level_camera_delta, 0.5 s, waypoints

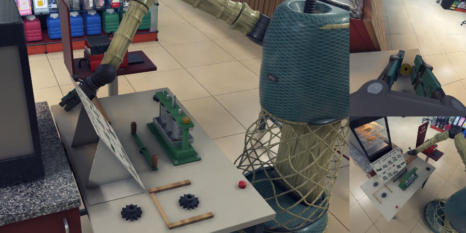R -429 936 1644, -76 65 2, 3 0 100, 27. Base. Camera 969, 2 51 86, 100 -4 0

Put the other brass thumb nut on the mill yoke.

R501485499500500500488 B500500500
